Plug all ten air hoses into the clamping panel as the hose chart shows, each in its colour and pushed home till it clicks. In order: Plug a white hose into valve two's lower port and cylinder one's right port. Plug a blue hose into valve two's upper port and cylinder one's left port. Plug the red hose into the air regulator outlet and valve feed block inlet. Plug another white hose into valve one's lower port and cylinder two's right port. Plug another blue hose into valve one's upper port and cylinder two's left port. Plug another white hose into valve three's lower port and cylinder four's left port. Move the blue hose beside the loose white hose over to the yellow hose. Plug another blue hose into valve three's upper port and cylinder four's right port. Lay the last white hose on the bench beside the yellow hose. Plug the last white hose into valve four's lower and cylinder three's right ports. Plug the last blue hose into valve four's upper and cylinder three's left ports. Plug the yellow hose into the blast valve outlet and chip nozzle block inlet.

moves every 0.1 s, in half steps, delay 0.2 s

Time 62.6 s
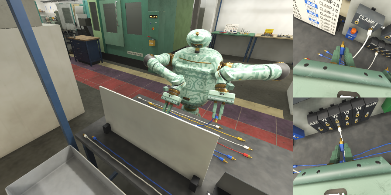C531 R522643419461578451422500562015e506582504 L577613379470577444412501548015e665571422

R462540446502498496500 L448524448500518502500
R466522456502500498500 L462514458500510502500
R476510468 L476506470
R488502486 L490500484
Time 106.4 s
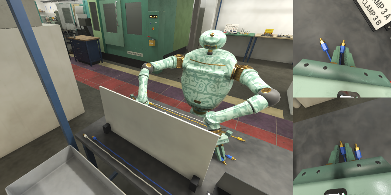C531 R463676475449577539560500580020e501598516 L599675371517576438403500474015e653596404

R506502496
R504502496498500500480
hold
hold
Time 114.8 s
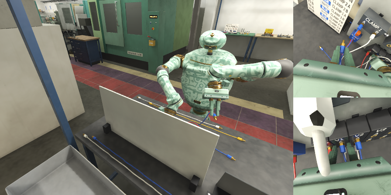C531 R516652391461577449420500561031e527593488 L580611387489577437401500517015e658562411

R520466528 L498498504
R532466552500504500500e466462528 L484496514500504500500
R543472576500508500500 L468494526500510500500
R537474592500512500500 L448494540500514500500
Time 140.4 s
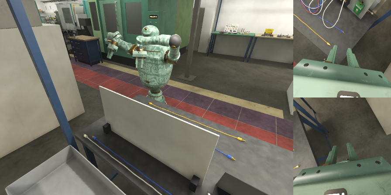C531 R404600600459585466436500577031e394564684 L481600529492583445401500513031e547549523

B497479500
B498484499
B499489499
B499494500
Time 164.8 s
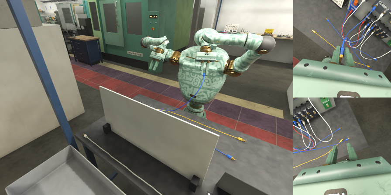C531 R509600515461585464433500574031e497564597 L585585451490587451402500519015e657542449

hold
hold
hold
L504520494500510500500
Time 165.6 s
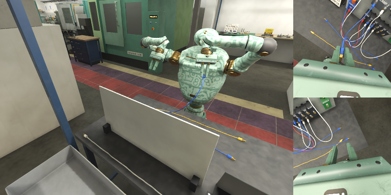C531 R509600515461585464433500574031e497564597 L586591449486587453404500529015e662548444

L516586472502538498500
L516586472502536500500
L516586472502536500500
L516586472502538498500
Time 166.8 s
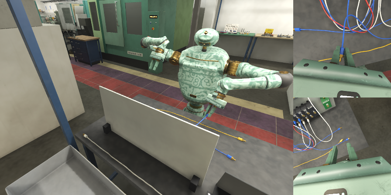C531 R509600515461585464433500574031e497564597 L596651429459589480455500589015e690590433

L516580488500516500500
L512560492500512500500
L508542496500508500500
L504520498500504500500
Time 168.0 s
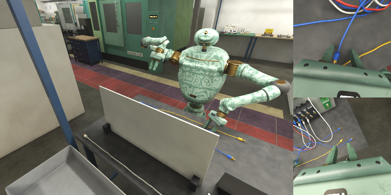C531 R509600515461585464433500574031e497564597 L600675425457589488473500596050e691598433

L500464500500490500500
L500456502500488500500
L500460502500490500500
L500476500500494500500
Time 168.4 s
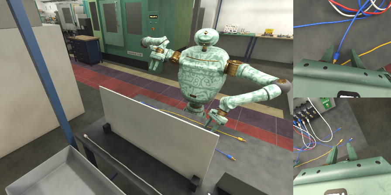C531 R509600515461585464433500574031e497564597 L600670425457589486468500595050e692596433

hold
hold
hold
R494504498500504500503 L500494502500484500497
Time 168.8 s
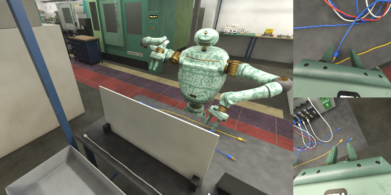C531 R509600515461585464433500574031e497564597 L600665425458589484465500594050e693595433

R488510492500508500507 L500488502500468500495
R484516488500510500500 L500486502500464500500
R480520486500514500505 L500486500500464500500
R476524484500516500500 L500486502500464500500
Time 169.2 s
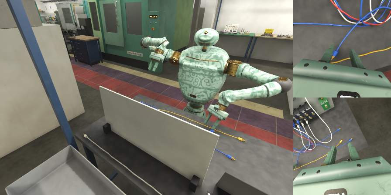C531 R507602513459585466437500577038e496564595 L600663425461589477448500585050e691594433

R472526480500518500506 L500486502500462498500
R470528480500518500500 L498488502500462498495
R472528480498518502504 L498488500500464500493e466486492
R474528480498518502500 L500486500500464500500
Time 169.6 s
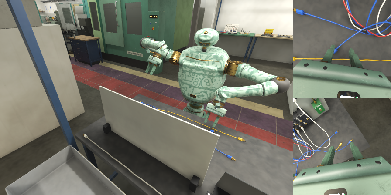C531 R501608509455585472448500585049e495564590 L599661426470590467426500567040e686593431

R474528484500518500503 L502486500500464500500
R476528486500520500500 L500488500500464498500
R478528488498520502500 L500488500500464498497
R480528492498518502500 L502488502500464500500
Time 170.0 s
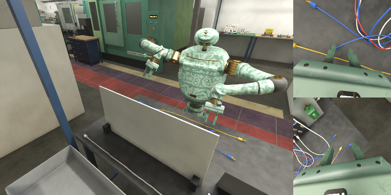C531 R496614506452585478459500591056e494564585 L600658426479590461412499547038e681591430

R484530496498518502500 L502486502498464500500
R486530498500518502500 L502488500498464500500
R486530498500518504500 L502490500500462500500
R490530500498518504500 L504490500500462500500
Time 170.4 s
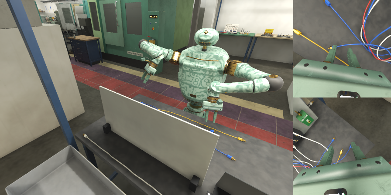C531 R492621504448584485472500596056e493566579 L600656426490589456402500521035e674589429

R492530504498518504496 L504488500498464500497
R492530508498518504500 L504488502498464500500
R494530508500518504496 L504490502500464498500
R496532510500518504500 L506490500500464498500
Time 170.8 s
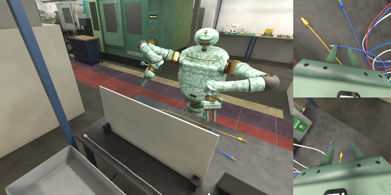C531 R489627505444582492486500599052e493567574 L600654426503589455400499493032e667588429

R498532512500520504496 L506490498498464500500
R500532514500518504500 L506492500498464500500
R498532514500518504496 L508492502498464500500
R498536514500518504500 L508492502498464500500
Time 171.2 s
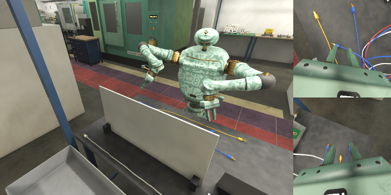C531 R488635507440580502502500600044e492570569 L602652426517589458407500462032e661586429

R500536514500518504496 L506492500498464498500
R500536514500518504500 L508492500498464498500
R498538514500518504496 L508494500498464500500
R498542514500518504500 L508496500500462500500
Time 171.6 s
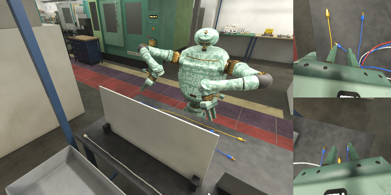C531 R488643510439579509515500599036e492572566 L603650426528588462419500441032e657585429

R498546512500518504500 L508498498500462498500
R498548508500518502500 L508502498498464498500
R496546506500514500500 L508506500498464498500
R496540506500510500500 L510512500498464500500e492504500
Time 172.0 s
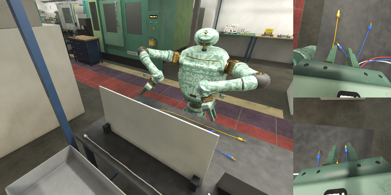C531 R487654513439577519530500595032e492578559 L605650425539588472442500419032e654586429

R498536504500508500500 L510522498500464500506e492506500
R498532502500508500500 L510540496500470500500e494526498
R498526500500506500500 L508556496500476500500e494542498
R500520502500504500500 L508554496500484500500e498542498
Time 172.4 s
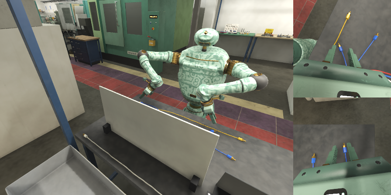C531 R486662514440576524537500593032e491584556 L607655425545588483465500406038e652589429

R500514502500504500500 L506540498498490500500
R500506502 L504522500
hold
hold
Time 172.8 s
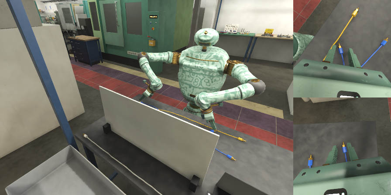C531 R486665514441576526540500592032e491586555 L608665424547587487474500404038e652596429

hold
R500522504 L500520500500500502494
R498542508 L500538498
R498544506 L502540498
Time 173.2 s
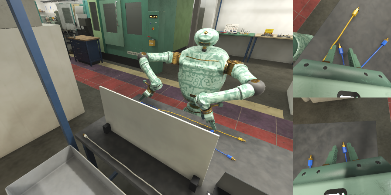C531 R486667514441576526540500592032e491588555 L608666424546588487474500404032e652597429

R500532502 L500532500
R502522500 L500522502
R502514500 L502514502
L502506500
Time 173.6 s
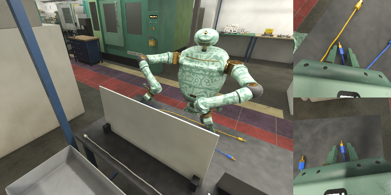C531 R486675515441576526540500592032e491592554 L608674424546588487474500404032e651601429

R500502500 L500502500
hold
L500500500502500500487
hold
hold
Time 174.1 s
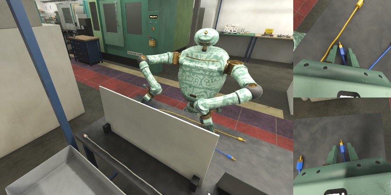C531 R486676515441576526540500592032e491593553 L608675424546588487474500404032e651602429

hold
R500502502498500500468 L500498500498500500491
L500498500498500500491
L500500502500500500493
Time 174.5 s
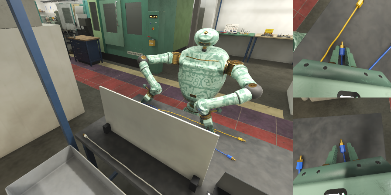C531 R486676515441576526540499592030e491593554 L608675424546588488474500404013e651602429

L500500500500500500493
L500500500500500500493
hold
hold
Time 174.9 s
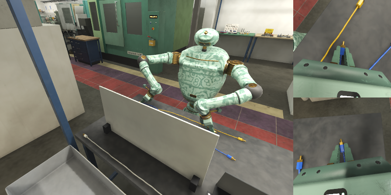C531 R486676515441576526540500592015e491593554 L608675424546588487474500404013e651602429

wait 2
R502488498 L498474502
R502470498 L496448504
R506450500 L492422508500502500500
R508438500 L488406512500506500500
R508428496500496500500 L476398514500516498500
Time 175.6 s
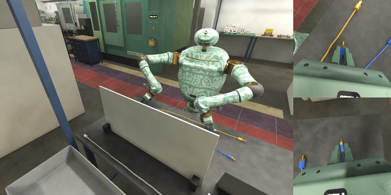C531 R486673514441576525539500592015e491591554 L607670424546588487473500404013e652599429

R508422494502494500500 L464400514500526496500e470432512
R508420490502490500500e506452514 L458404516500532494500e466436516
R508422486500486500500e506456516 L456410516498536494500e462432522
R508422484500484500500e508454516 L454422516498538496500
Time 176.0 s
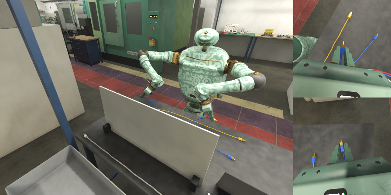C531 R488656513440577523536500593015e492578557 L601646427544587480459500409013e647581431

R508422482500482500500e510456514 L454432516498538496500
R510422478500478502500 L456444514498536496500
R510424476500476502500 L456454514496538498500
R510434476502474500500 L456462514496538498500
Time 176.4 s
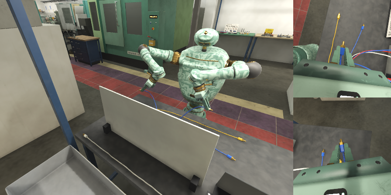C531 R489641510438577516525500597015e493571560 L592631431541586468438500422013e641570436

R512442474502472500500 L454466516496538498500
R512450472500472500500 L454470516496538498500
R512460474500472500500 L454474516496538498500
R510466474500472500500 L456478514496538498500
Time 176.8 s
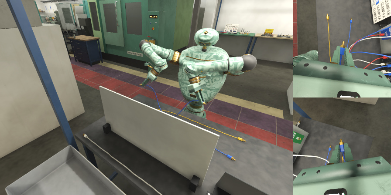C531 R492625503436577502503500600015e496562564 L581622434530583454416500446013e634562442

R510470472498474500500 L456482514496538498500
R512476472498474500500 L456486514496538500500
R512480472500472500500 L456486514496538500500e488504504
R512482474500472500500 L456486516496538500500e490506502
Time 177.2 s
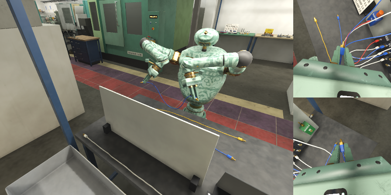C531 R494618497437577489482500598015e497560566 L571617438516581444404500472013e630559446

R510482474500472500500 L456488516496538500500e492498506
R510484474500472500500 L454488514496538500500e492498506
R512484474500472500500 L456488514496538500500
R512484472498472500500 L456490514496538502500
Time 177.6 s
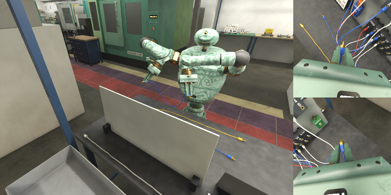C531 R496614491440577476462499592015e497560568 L562615441500580439400500501013e628559447

R510484472498472500500 L456490514496538502500
R510486476500474500500 L460488514496536502500
R508488480500480500500 L466490512496530502500
R506492488500488500500 L480494508498518500500
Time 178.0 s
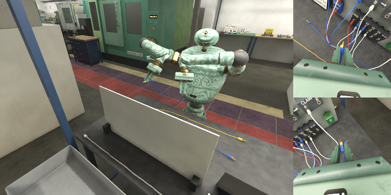C531 R498611485447576463443500582015e496561569 L552612444482578440404500529013e628560447

hold
hold
hold
hold
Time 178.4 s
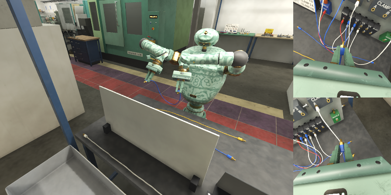C531 R499610482450577460437500578015e496562569 L548611446475577441408500540013e627560447

hold
hold
hold
hold
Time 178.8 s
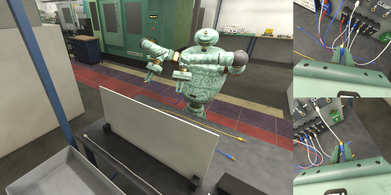C531 R499610482450577460437500578015e496562569 L548611446475577441408500540013e627560447

B504496499
B509491498
B514486497
B518482495
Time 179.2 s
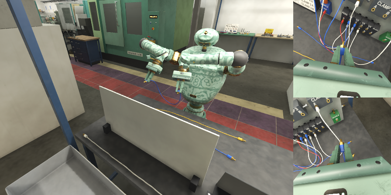C531 R498609483449576460437500578015e493562569 L547611446474577441408500540013e625560446

L498500500 B519481495
B518481495
B516483496
B512488497
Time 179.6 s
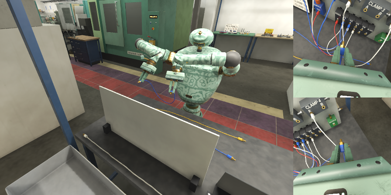C531 R485610482449577461438500579015e482562570 L534612445474577441409500541013e612560445

B506494498
hold
hold
hold
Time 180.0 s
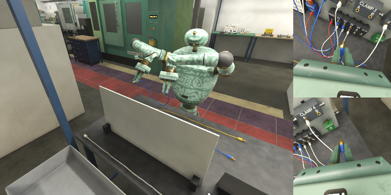C531 R478610483449577461439500579015e478562570 L527612445474577442409501542013e607560444

hold
hold
hold
hold
